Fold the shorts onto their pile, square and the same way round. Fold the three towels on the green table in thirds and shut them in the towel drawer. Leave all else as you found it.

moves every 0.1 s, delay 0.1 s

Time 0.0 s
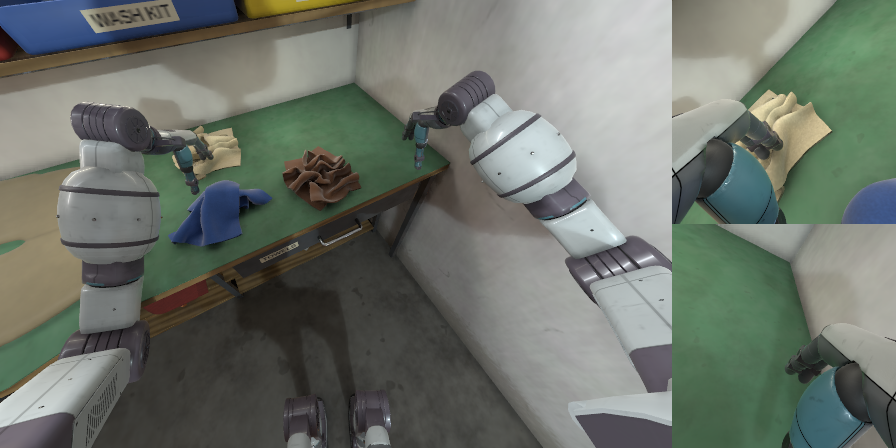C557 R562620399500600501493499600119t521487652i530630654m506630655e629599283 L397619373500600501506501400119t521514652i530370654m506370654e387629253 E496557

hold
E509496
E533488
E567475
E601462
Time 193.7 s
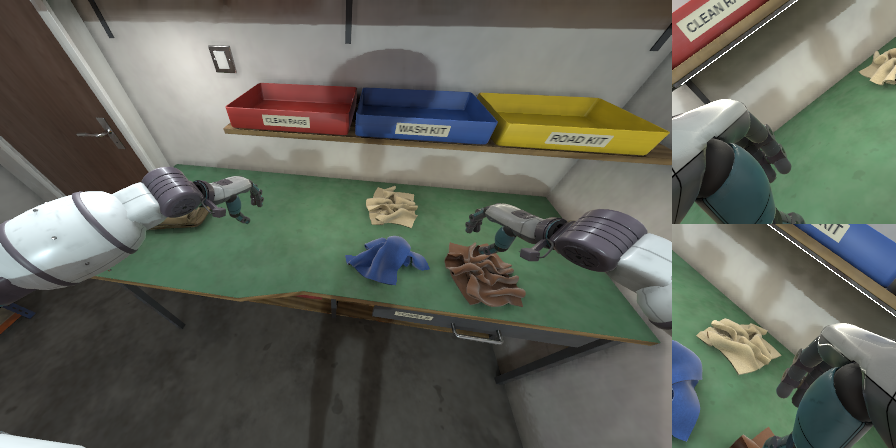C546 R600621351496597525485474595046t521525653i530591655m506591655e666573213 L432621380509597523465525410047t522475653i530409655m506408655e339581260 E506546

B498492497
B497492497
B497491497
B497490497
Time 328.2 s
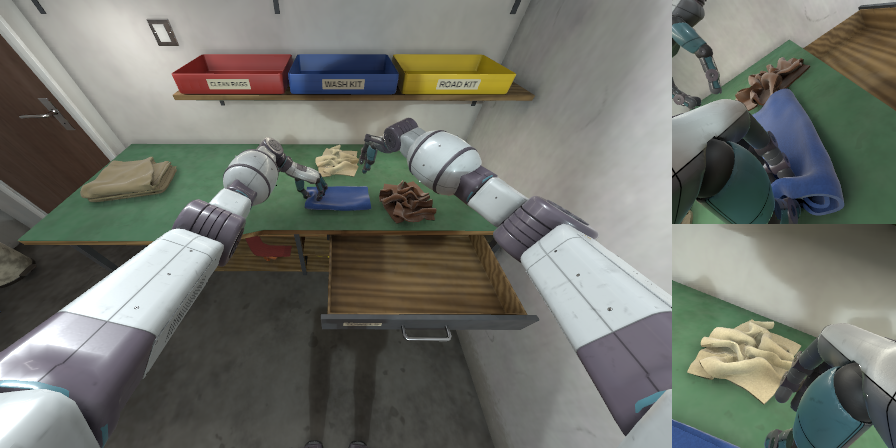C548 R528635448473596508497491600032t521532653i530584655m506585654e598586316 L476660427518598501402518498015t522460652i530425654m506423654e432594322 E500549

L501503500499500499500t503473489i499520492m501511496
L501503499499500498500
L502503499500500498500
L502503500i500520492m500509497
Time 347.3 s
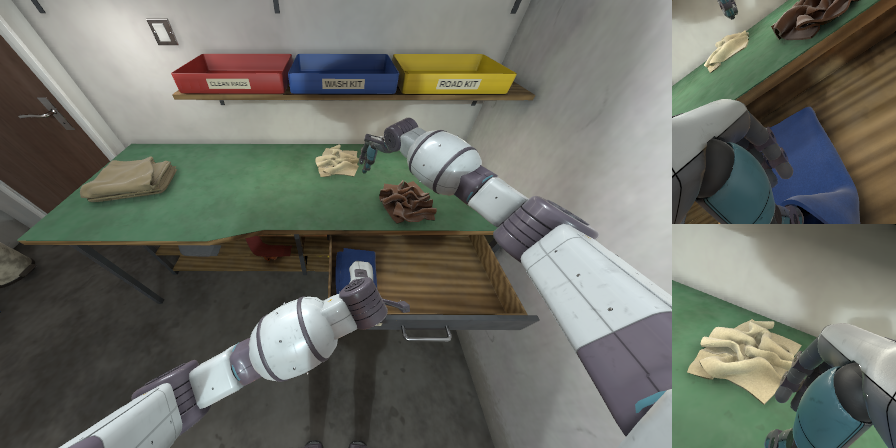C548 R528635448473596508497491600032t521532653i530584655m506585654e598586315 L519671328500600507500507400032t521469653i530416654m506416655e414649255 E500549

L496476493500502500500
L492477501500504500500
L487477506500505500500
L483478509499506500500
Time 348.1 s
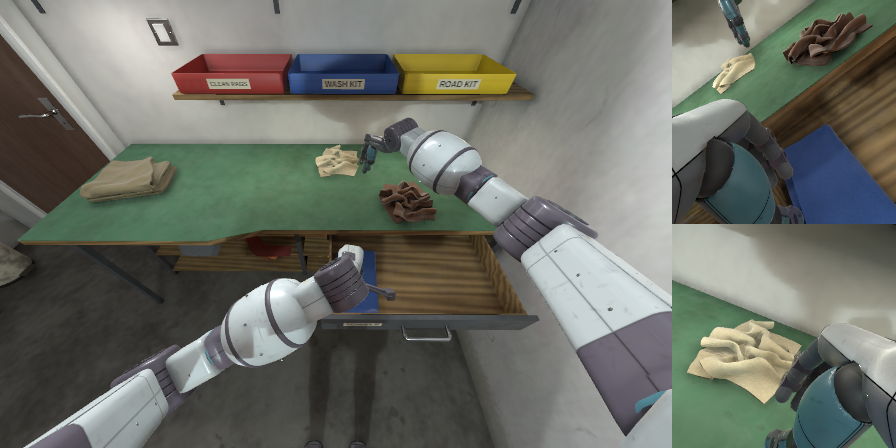C548 R528635448473596508497491600032t521532653i530584655m506585654e598586315 L509651329501600508488508401032t521469653i530416654m506416655e404643262 E500549

L480484515500505500500
L482486516500506500500
L483487517500506499500
L483487518500506500500
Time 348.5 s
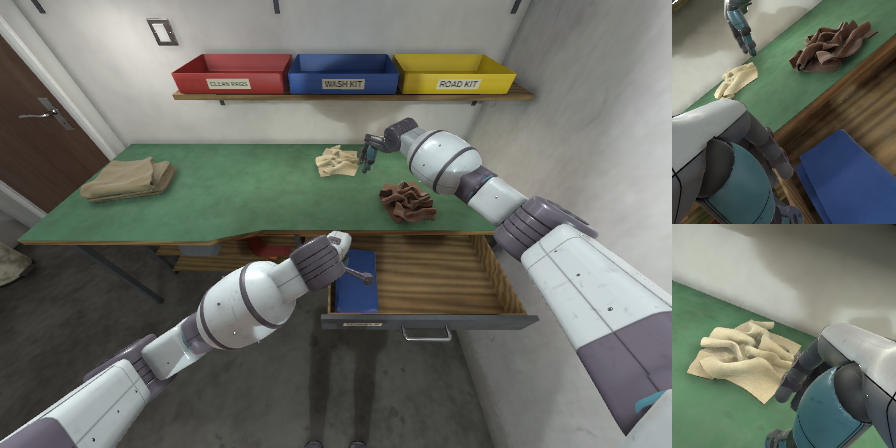C548 R528635448473596508497491600032t521532653i530584655m506585654e598586315 L501644336501600508480508402032t521469653i530416654m506416655e395637266 E500549

L483488519500506500500
L483488521500506500500
L484489522500506499500
L484490523500506499500
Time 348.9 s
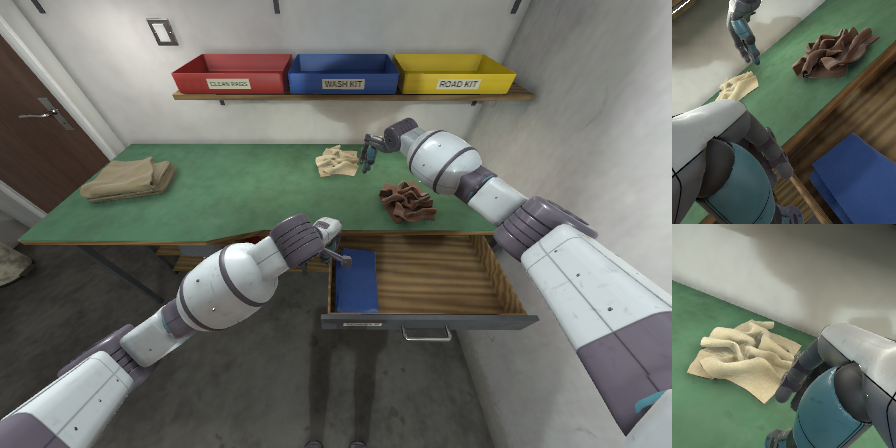C548 R528635448473596508497491600032t521532653i530584655m506585654e598586315 L494639344502600507471508405032t521469653i530416654m506416655e388631269 E500549

L484491524500505500500
L484492524500505500500
L486493524500505499500
L488495521500505499500e488486507
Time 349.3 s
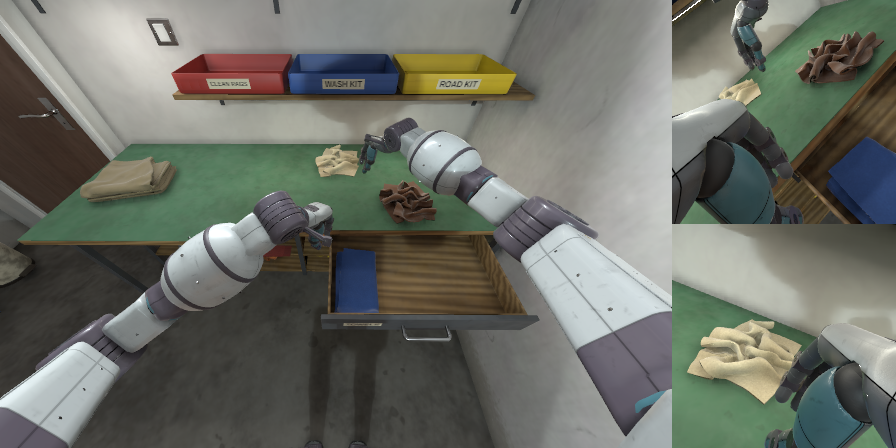C548 R528635448473596508497491600032t521532653i530584655m506585654e598586315 L487635354503600507463508407032t521469653i530416654m506416655e382625272 E500549

L490496516500504500500e491489506
L493498511e495493503
L497499506e498497501
Le499499500
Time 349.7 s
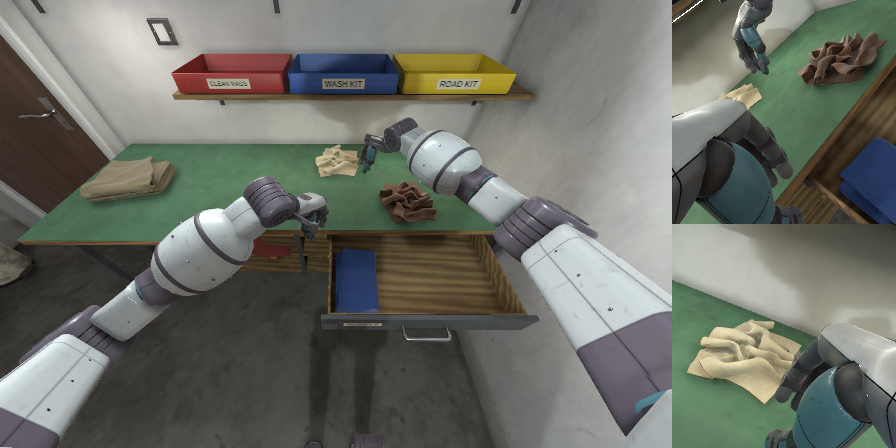C548 R528635448473596508497491600032t521532653i530584655m506585654e598586315 L483634361503600506458507410032t521469653i530416654m506416655e379620274 E500549

hold
hold
B501500500
B510500500
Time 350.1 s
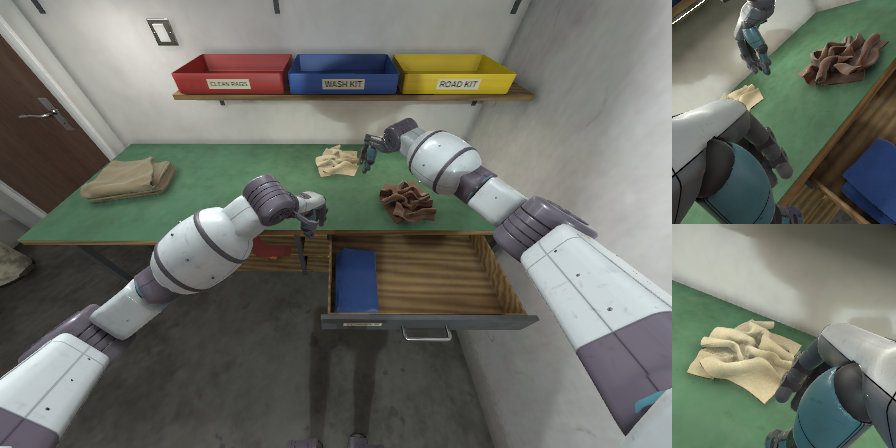C548 R528635448473596508497491600032t521532653i530584655m506585654e598586315 L483634361503600507458508409032t521469653i530416654m506416655e378620275 E500549

B525500500
B540500500
B549500500
B548500501
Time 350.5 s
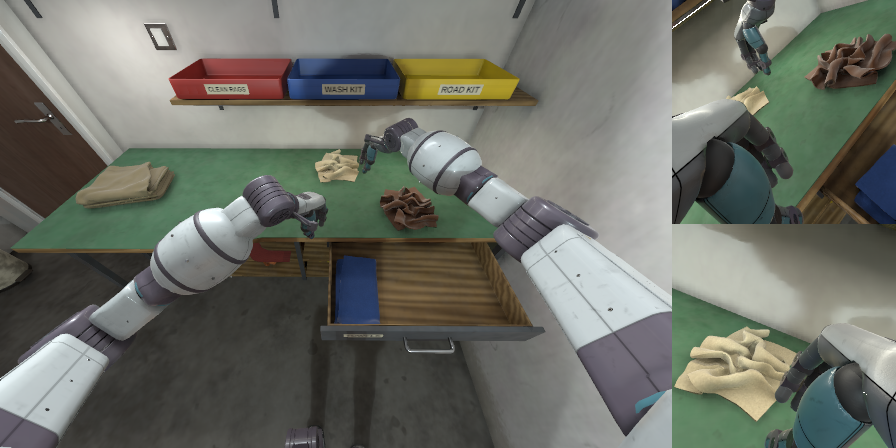C548 R528634449473596509497490599032t521532653i530584655m506585654e598586314 L483633362503600507458508409032t521469653i530416654m506416655e378620273 E500549

B539500501
B522500500
hold
hold
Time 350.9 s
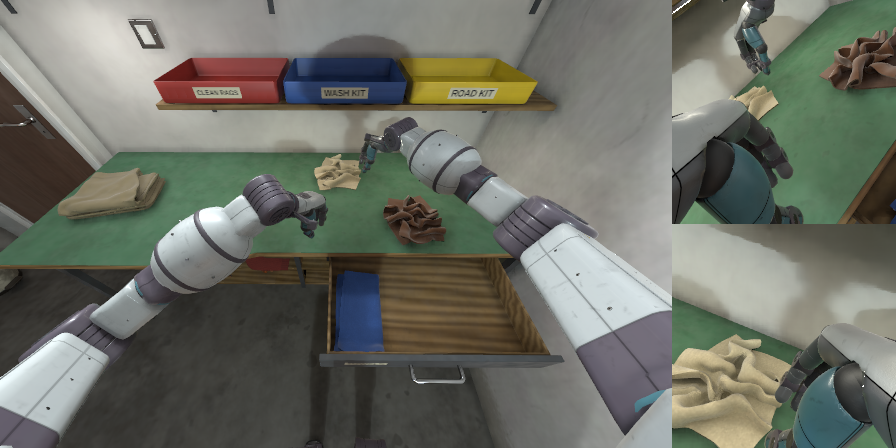C549 R528636448473596507497492600032t521532653i530584655m506585654e598586313 L483634361503600506458507409032t521468653i530416654m506416655e379620272 E500549

hold
hold
hold
hold
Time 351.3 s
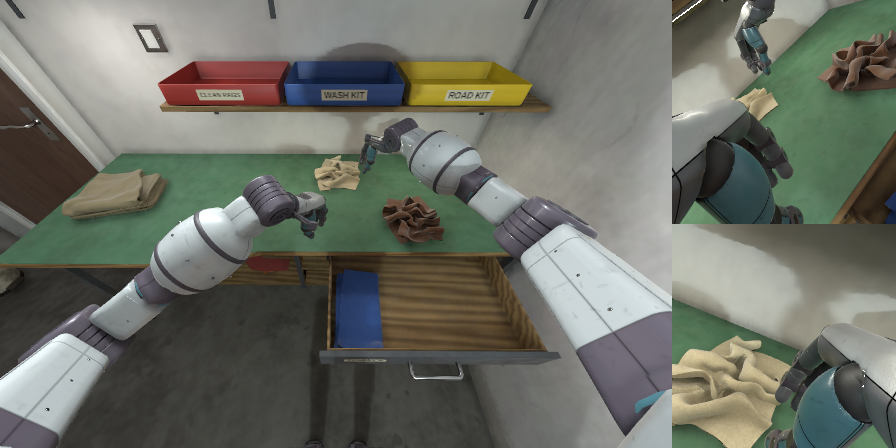C548 R528635448473596508497491600032t521532653i530584655m506585654e598586316 L483634362503600507458508409032t521469653i530416654m506416655e379620275 E500549

hold
hold
hold
hold
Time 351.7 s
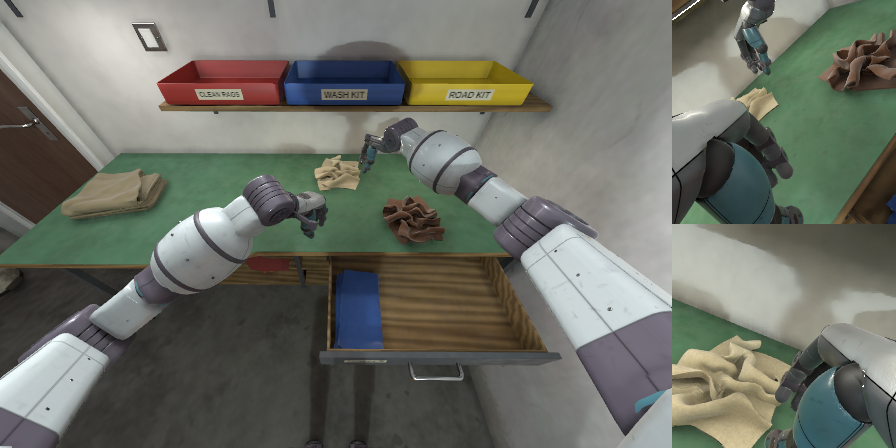C548 R528635448473596508497491600032t521532653i530584655m506585654e598586316 L483633362503600507458508409032t521469653i530416654m506416655e378620275 E500549

R497504501500498499500t500498500i500502500m500502500 L497501510t500502500i500498500m500498500
R495507500501495497500t500494500i500506500m500505500 L494500519500501500500t500505500i500494500m500495500
R492511500501492495500t500491500i500509500m500508500 L491500528t500509500i500491500m500491500
R490513500502490494500t500491500i500509500m500509500 L489501533500501500500t500509500i500491500m500491500
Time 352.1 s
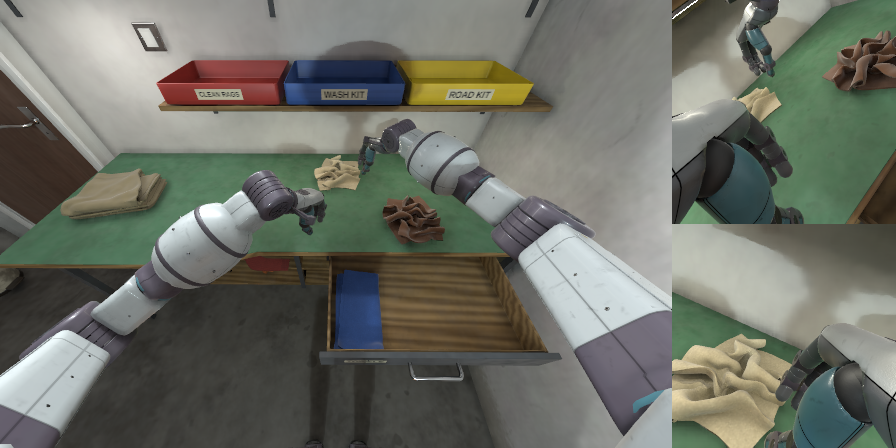C548 R527637448475597507492490599039t521529653i530588655m506588654e597586316 L481634367503600507457507410039t521471653i530413654m506413655e379619276 E500549

R489513500502489494500 L488500537500501500500
R490513500502490494500 L489500538500502500500
R491512500501490495500 L490500538
R492512500501490495500 L490501537500501500500
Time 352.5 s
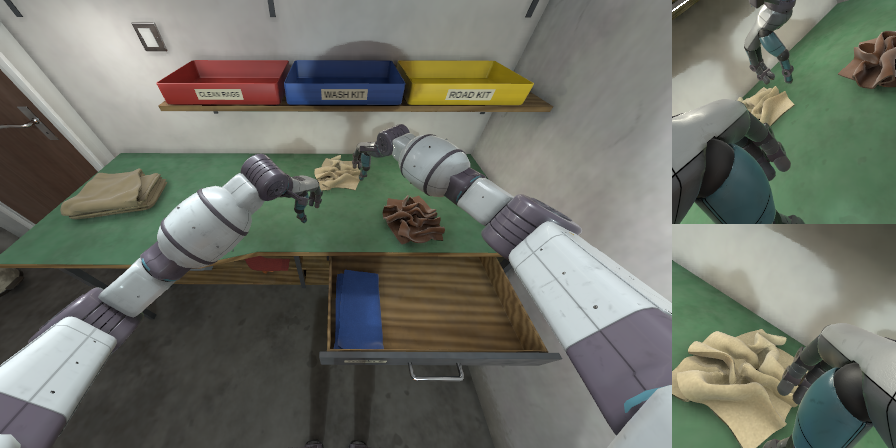C548 R523642448483598507476489597053t521522653i530595655m506595654e593587317 L476634382503600506455506411053t521479653i530405655m506405655e381616282 E500549

R491510500501490495500 L490501537500501500500
R492510500501492495500 L491503537501502500500
R492509501500493495500 L491504538501502500500
R493509501500493495500 L491506538501502500500
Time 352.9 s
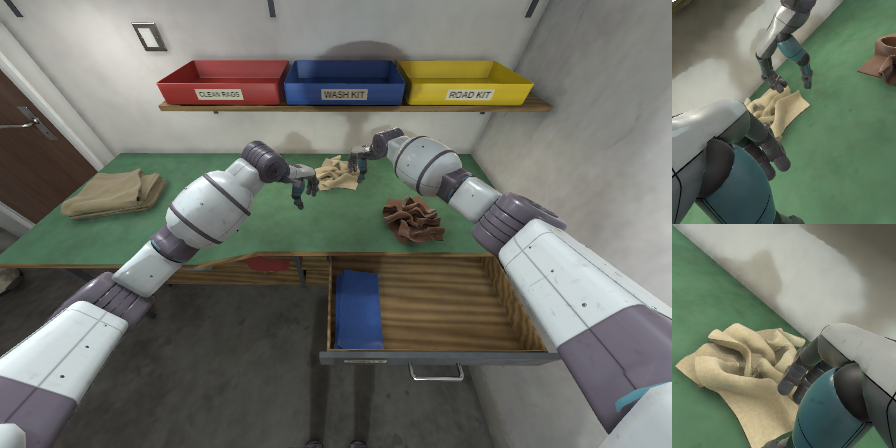C548 R520647448490599506463490592053t521521653i530595655m506595654e588587319 L472635398503600505453506412054t521479653i530405655m506405655e385613289 E500549

R493508501500493495500 L492507538501502500500e511491516
R495508501499494495500 L493509537501502500500e512491517
R496508501499495496500 L494510536e515492517
R499509501500497498500 L495512535501501500500
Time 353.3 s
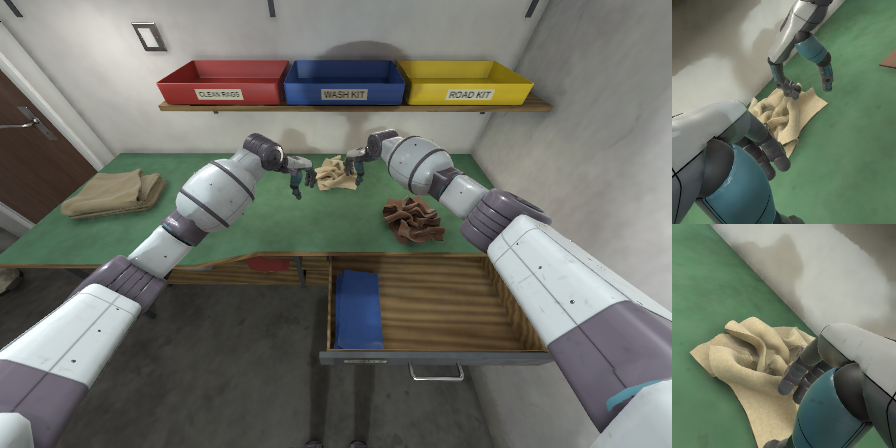C548 R517650449496600504453494588053t521521653i530595655m506595654e582586321 L469638414503600505451506413054t521479653i530405655m506405655e390609296 E500549

R500509500 L497512532
R500508500 L498512528
R501506500 L499510521
R500504500 L499507514
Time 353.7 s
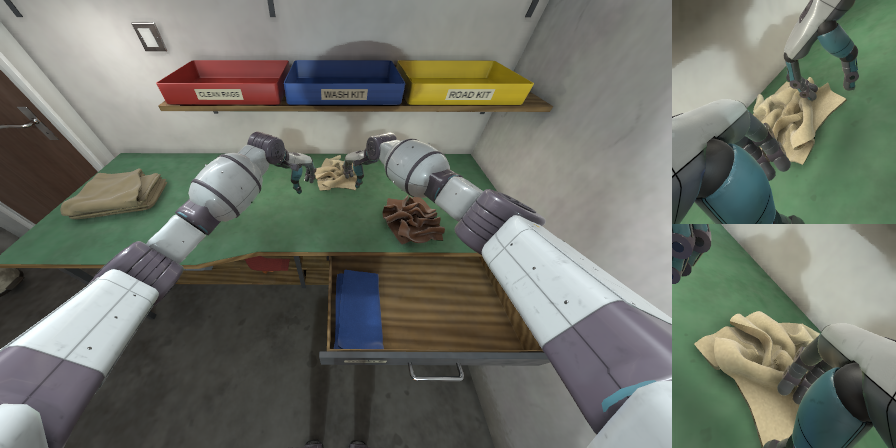C548 R517654449497600504452495587053t521521653i530595655m506595654e579587322 L468643427503600505450506414054t521479653i530405655m506405655e398606303 E500549

L499504506
hold
R500500499
hold
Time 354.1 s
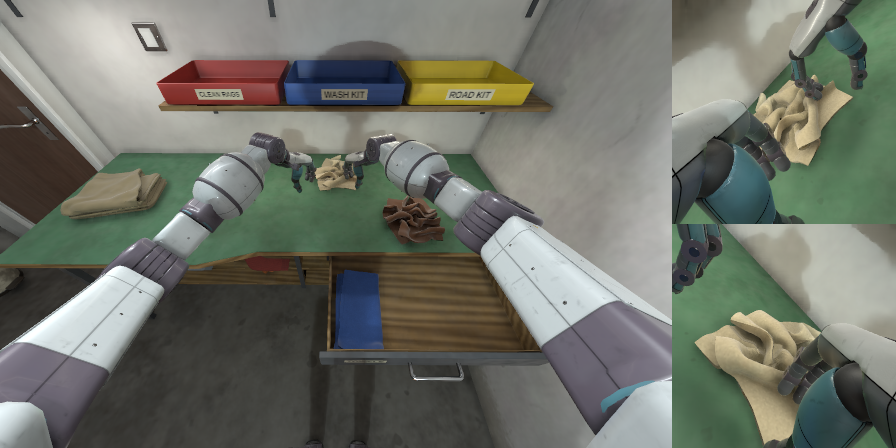C548 R517655449497600505452495587053t521521653i530595655m506595654e579587322 L467644430503600506450507414054t521479653i530405655m506405655e400606305 E500549

R501502500
R501505501
R501509500
R502512500500500499500
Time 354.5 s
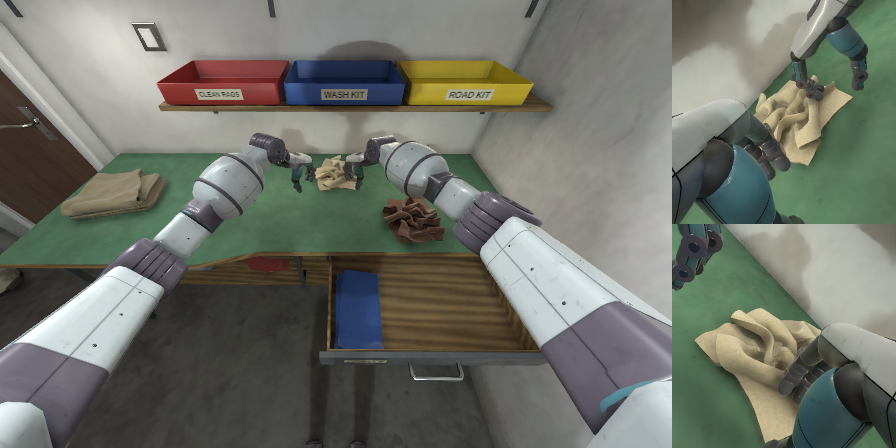C548 R518656449497600504452495587053t521521653i530595655m506595654e579588322 L467644430503600506450507414054t521479653i530405655m506405655e400606305 E500549

R502511500
R501507500
hold
hold
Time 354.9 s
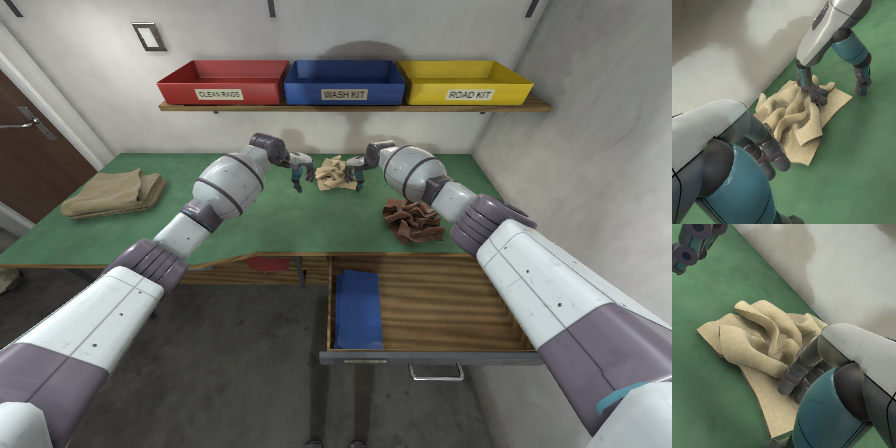C548 R518660449498600504452495587053t521521653i530595655m506595654e577589321 L468644430503600506450507414054t521479653i530405655m506405655e400606305 E500549

Rm500500501
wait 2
R500502501
hold
R500502500
R500502500
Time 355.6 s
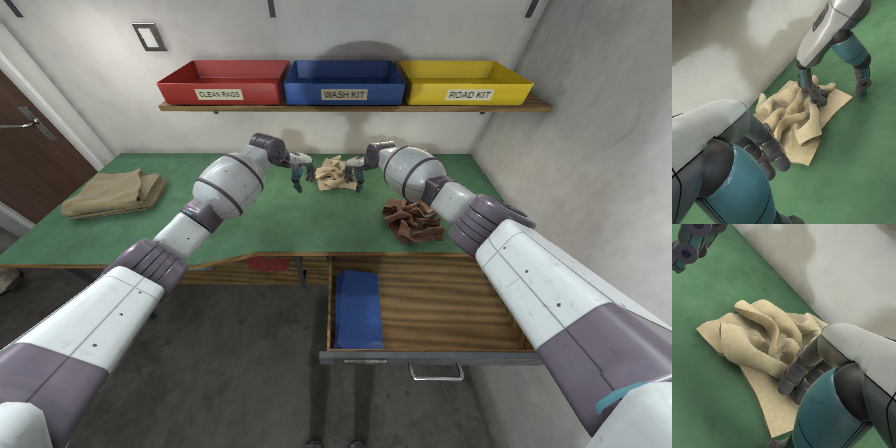C548 R518660449498600505452495587053t521521653i530595655m506595655e577589321 L468644430503600506450507414054t521479653i530405655m506405655e400606305 E500549

R500503500
hold
R500503500
hold
R500504500m500500499
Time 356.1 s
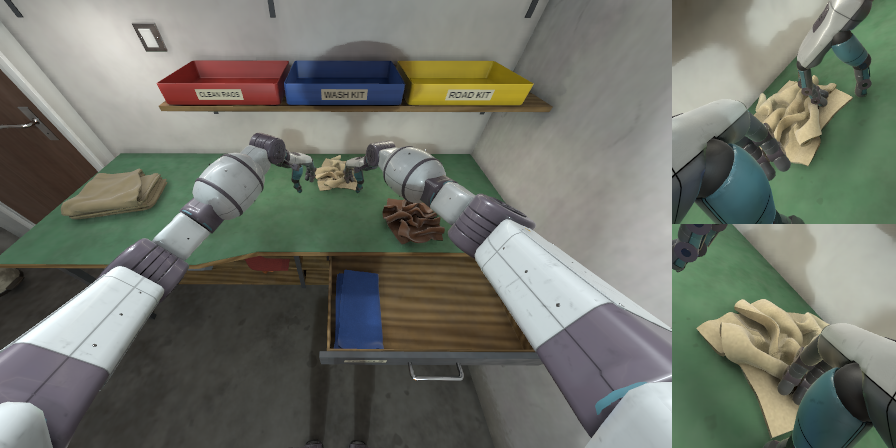C548 R518661449498600505452495587053t521521653i530595655m506595655e577589321 L468644430503600506450507414054t521479653i530405655m506405655e400606305 E500549

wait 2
Rt500500501
R500504500499499500500
Rm499500501
hold
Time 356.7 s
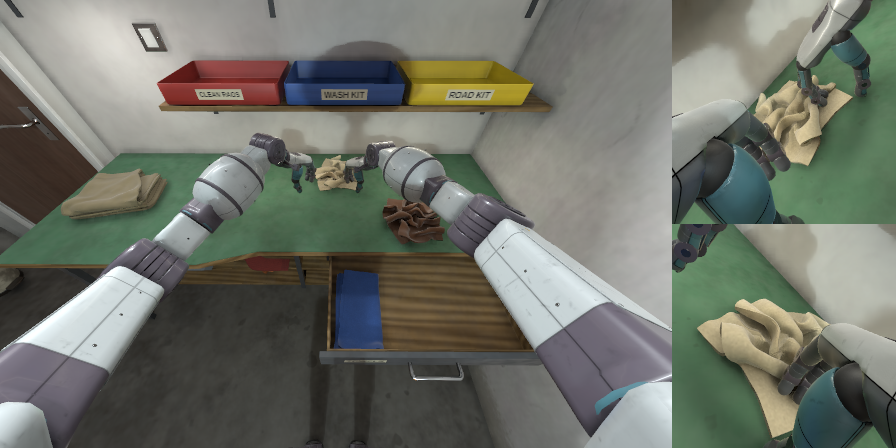C548 R518661449498600504451496587053t521522653i530595655m506595654e576589322 L468644430503600506450507414054t521479653i530405655m506405655e400606305 E500549

R500504500t501499500m500501501
Rt501499500
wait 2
Rt501502500i500498500m500498500
Rt500506500i500495500m500495500
R500504501
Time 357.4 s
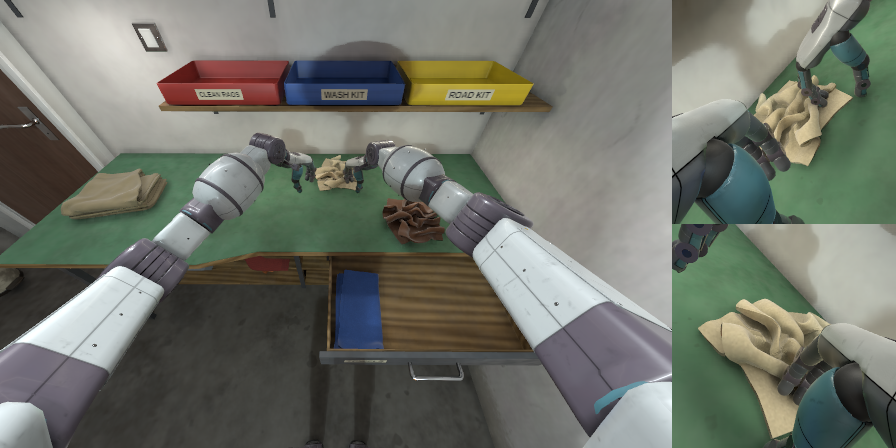C548 R518661449498600503451496587052t521521654i530594655m505594654e575589322 L468644430503600506450507414054t521479653i530405655m506405655e400606305 E500549

Ri500495500m500495500
R500504502t500506500i500495500m500495500
R500504502t501507499i500495500m500495500
R500504501501501500500i500495500m500494500
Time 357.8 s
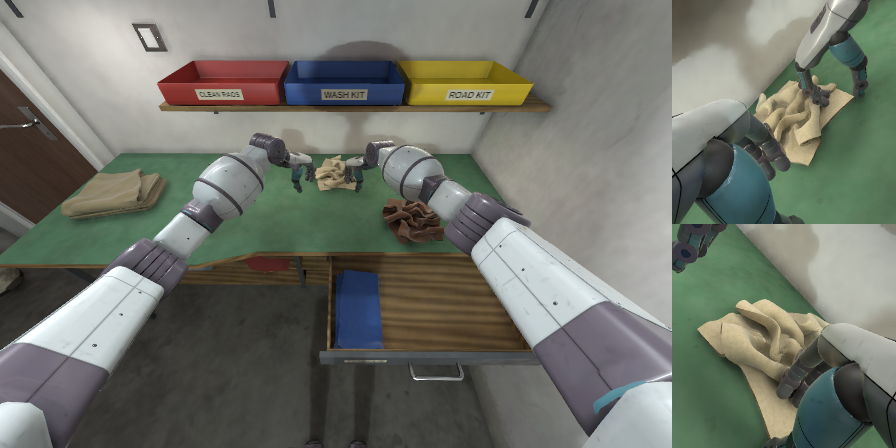C548 R518661450498600503451496587045t521524654i530588655m506589655e575589322 L468644430503600506450507414054t521479653i530405655m506405655e400606305 E500549

R500504501t500507500i500495500m500494500
Rt500505500i500494500m500494500
R500504501501500500500i500494500m500493499
R500505501t500507499i500494499m500493499
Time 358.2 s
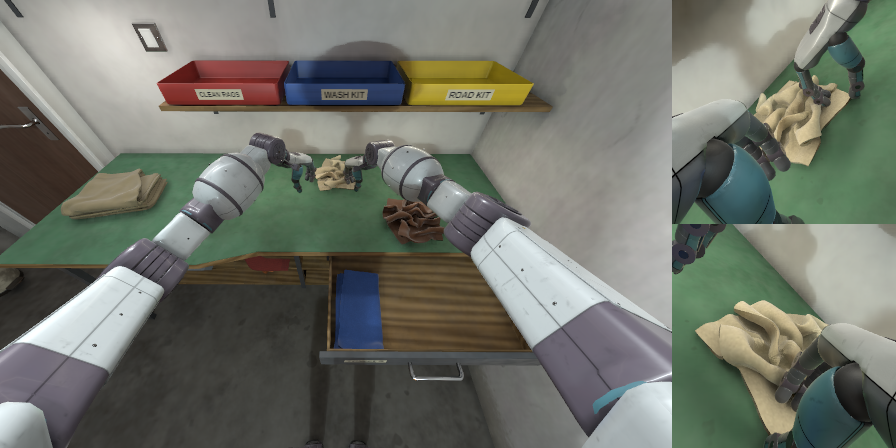C548 R518661450498600504451495587035t521528654i530583655m505584655e574589322 L468644430503600506450507414054t521479653i530405655m506405655e400606305 E500549

R501505501501500501500i500494499m500493499
R501505501t500507500i500494500m500494500
R500505502501500501500t500507500m500495500
Ri500496500m500495500
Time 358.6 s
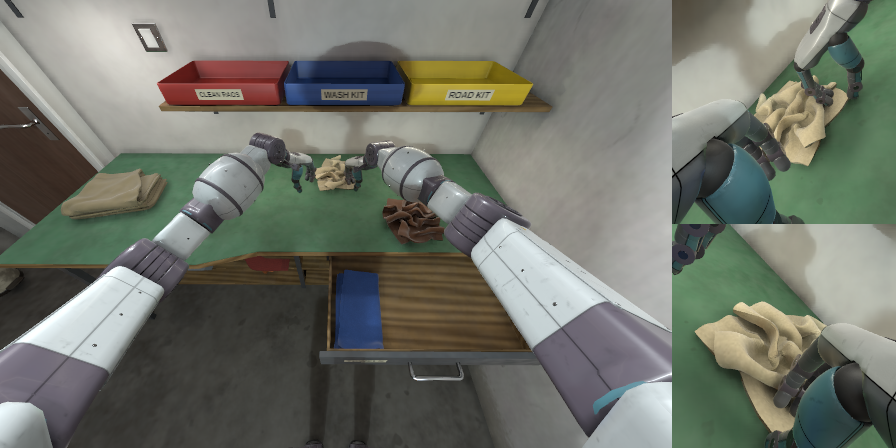C548 R517661451497600505451494587026t521530654i530576655m505577655e575589322 L468644430503600506450507414054t521479653i530405655m506405655e400606305 E500549

R500505502502500501500t500510499i500494500m500494500
R500505502503500501500t500512499i500494500m500495500
R500505502503500501500i500495500m500494500
Rt500510499i500494500m500494500
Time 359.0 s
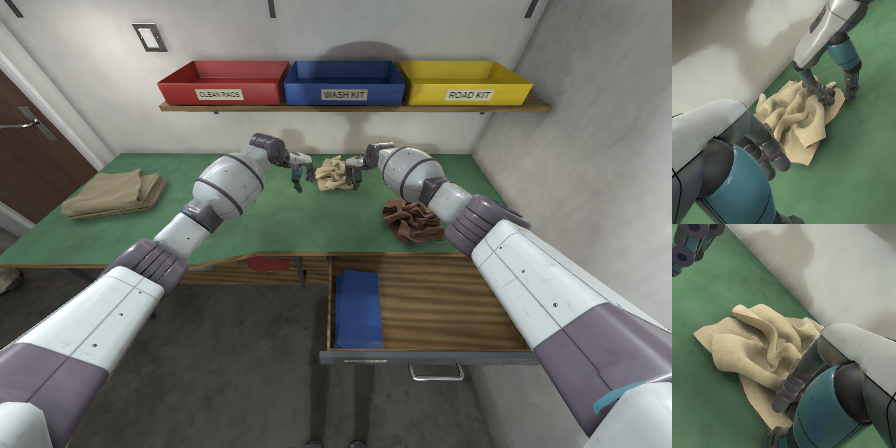C548 R517660451496600507451492587015t521535654i530570655m505570655e575590322 L468644430503600506450507414054t521479653i530405655m506405655e400606305 E500549

R500504501t500510499i500494500m500494500
Rt500510499i500494500m500494500
R500504501t500508499i500494499m500494499
Rt500508499
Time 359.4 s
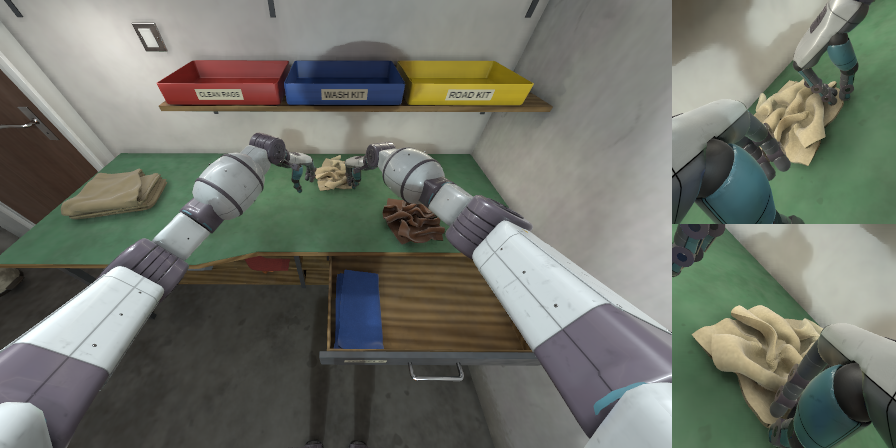C548 R517660451496600508451491587002t521542654i530564655m505565656e576590321 L468644430503600506450507414054t521479653i530405655m506405655e400606305 E500549

Rt500508499
R501504500t500508499m501498499
Rt500508499
Rt501509497i500495498m501495498
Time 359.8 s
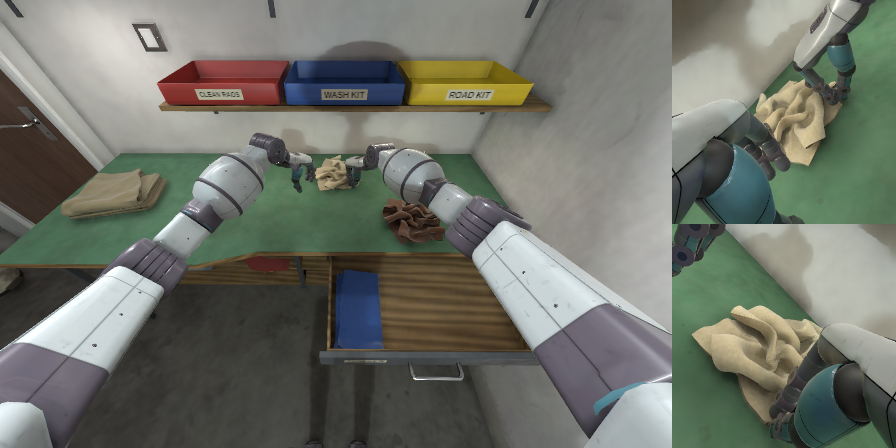C548 R517660451496600509451490587000t521547654i530562655m506564655e576590321 L468644430503600506450507414054t521479653i530405655m506405655e400606305 E500549

Rt502522492i499486495m501491496
Rt504533485i499479490m501487493 L500501501
Rt505534484i498477489m501487493
hold
Rm501493496
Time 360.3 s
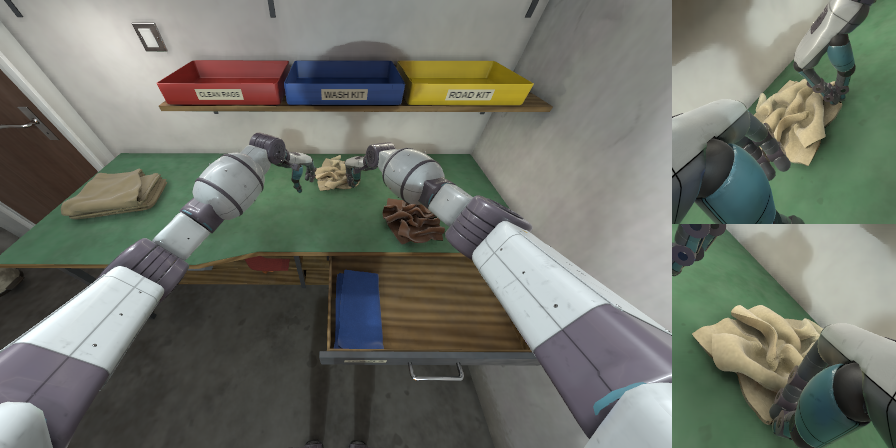C548 R517661451496600509451490587000t520551653i529561654m506556652e576590321 L468644430503600506450507414054t521479653i530405655m506405655e400606305 E500549

hold
R500500500
R501496499
R501494499
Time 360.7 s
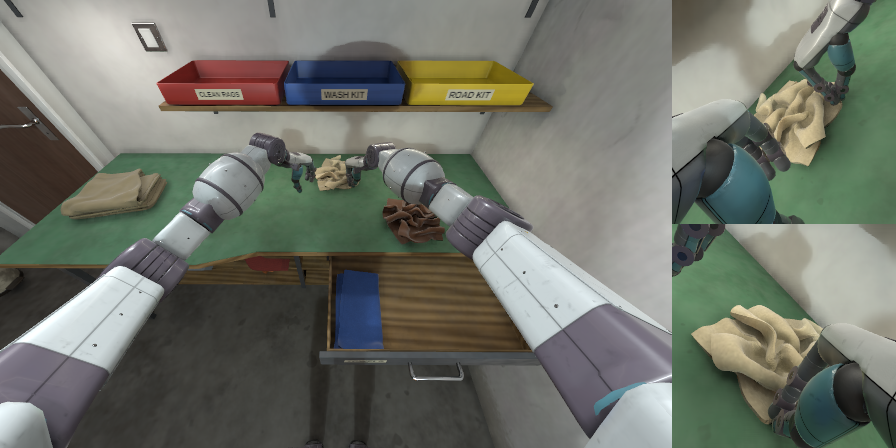C548 R517660451496600509452490587000t520551653i531561654m505556652e576590321 L468644430503600506450507414054t521479653i530405655m506405655e400606305 E500549

R501492499
R501491499
R501492500
R501495500
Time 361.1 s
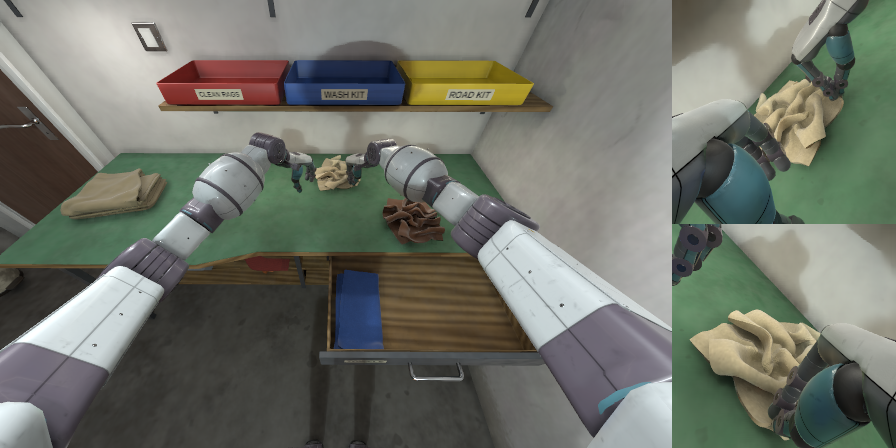C548 R518657451496600509451490587000t520552652i531561654m505556652e578590321 L467644430503600506450507414054t521479653i530405655m506405655e400606305 E500549

R501499500
hold
hold
Rt501500500i499502500m501508502
hold
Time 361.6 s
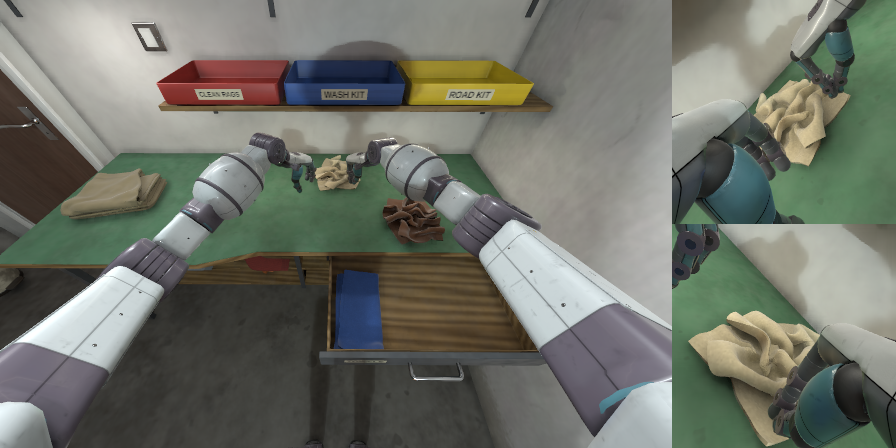C548 R518656451496600509451490587000t520552652i531561654m505556652e579589321 L467644430503600506450507414054t521479653i530405655m506405655e400606305 E500549

Rt501502499i499500499m501506501
Rt504528488i498482491m501494497
R500500500t505532485i499479490m500491495
R500499499497500499500t504518492i501491495m500501498
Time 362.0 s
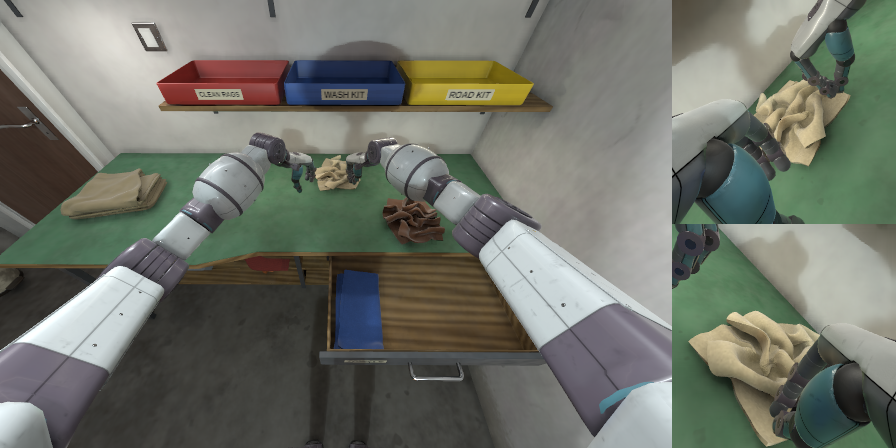C548 R518656451496600509451490587000t519551652i528563654m506563653e579589321 L468644430503600506450507414054t521479653i530405655m506405655e400606305 E500549

R499498499494500497500t504491500i504511500m500517501
R499497498495500498500t503473502i502530502m500530502
R499499497t502470503i501527501
R501500497t500477501i501520500m500517500
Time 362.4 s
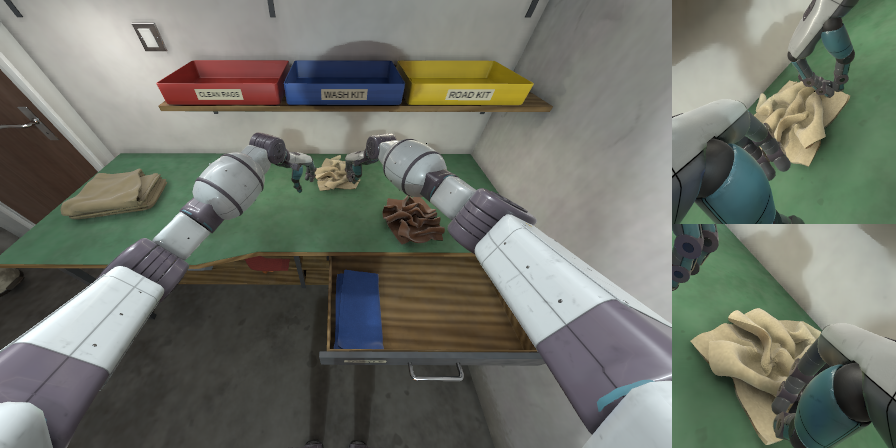C548 R518655450498600503451496587009t521545652i529574654m506577654e576587322 L468644430503600506450507414054t521479653i530405655m506405655e400606305 E500549

R500498497m500506500
R500497497
R500498497
hold
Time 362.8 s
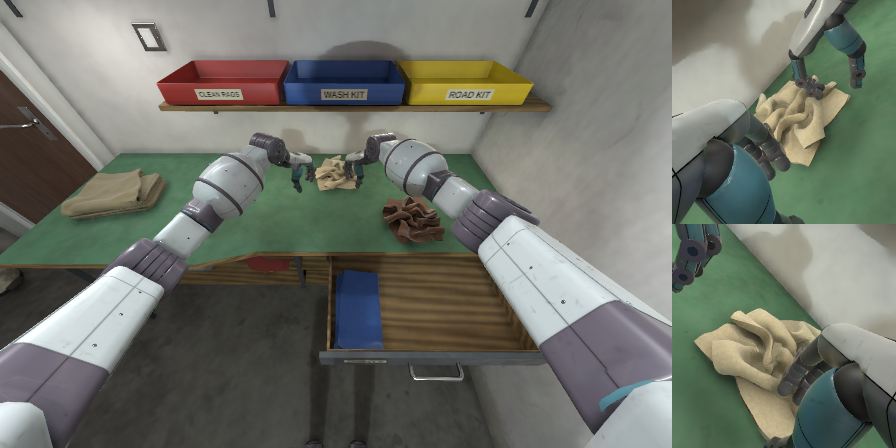C548 R518654449498600503451496587050t521523653i530593654m506593654e578587322 L467644430503600506450507414054t521479653i530405655m506405655e400606305 E500549

hold
hold
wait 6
R500505499
R500511499499501499500
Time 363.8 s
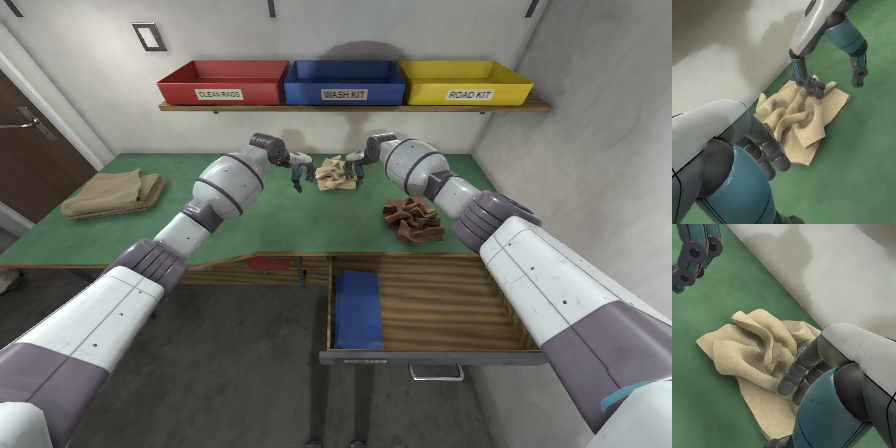C548 R518654448498600503451497587050t521523653i530594654m506593655e579587322 L467644430503600506450507414054t521479653i530405655m506405655e400606305 E500549

R500514499
R499512500
R500508500
hold
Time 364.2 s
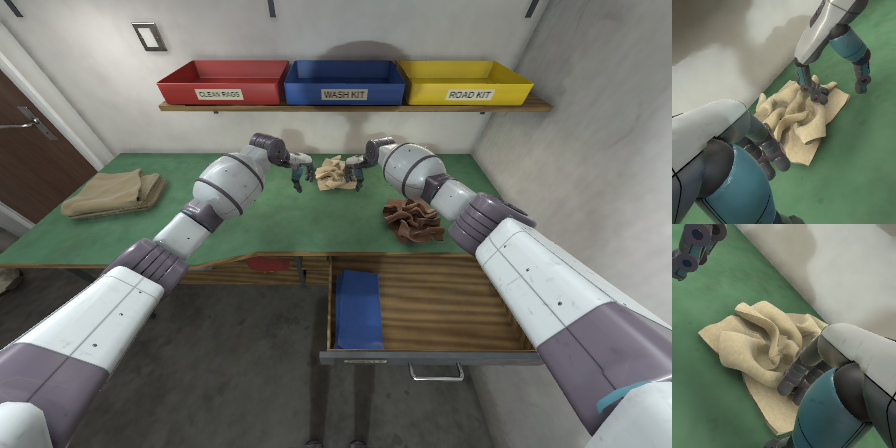C548 R518659448499600502452498588050t521523653i530594654m506593655e577589322 L468644430503600506450507414054t521479653i530405655m506405655e400606305 E500549

R500500500
hold
hold
R500502500
hold
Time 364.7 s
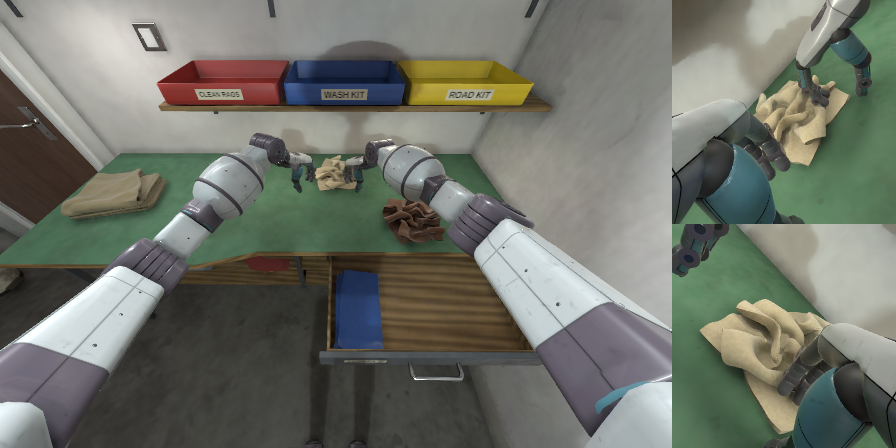C548 R518660448499600502452498588050t521523653i530594654m506593655e576589322 L467644430503600506450507414054t521479653i530405655m506405655e400606305 E500549

R500502500i499500501
R500502500
R500503500
Ri500501500
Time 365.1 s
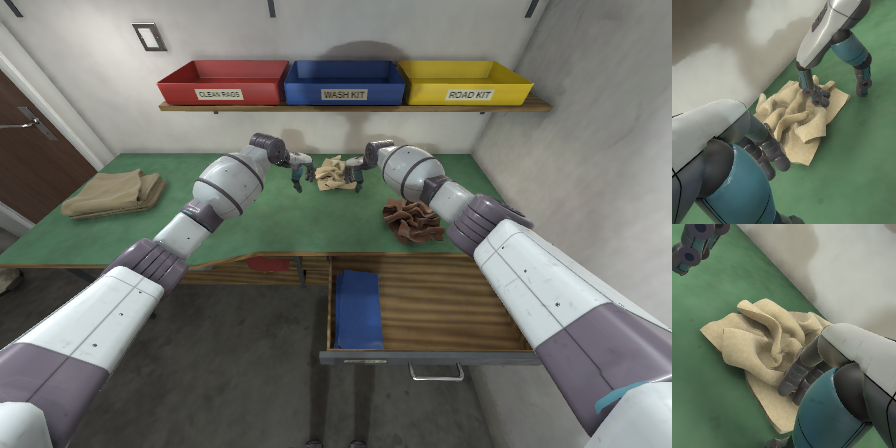C548 R518660448499600502452497588050t521523653i529593655m506593655e576589322 L467644430503600506450507414054t521479653i530405655m506405655e400606305 E500549

R500503500
hold
R500503500
Ri501502500m500501500
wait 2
R500503501t500503500i500496500m500496500
R499503502t500506500i500492500m500493500
